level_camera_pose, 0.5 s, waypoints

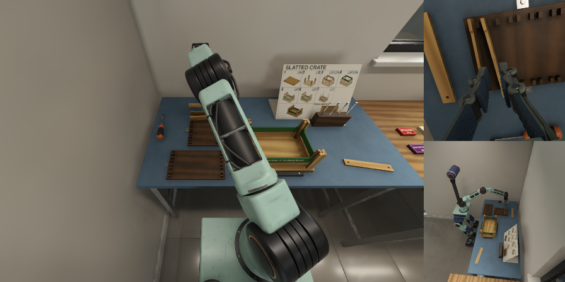R -43 577 682, 0 100 2, 12 2 -99, 17. Base. Head 0 53. Camera 688, 0 79 61, 100 0 0
R489644421500600502512502401017 B500500500 E500500

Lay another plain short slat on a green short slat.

R489661421500600501512501401017
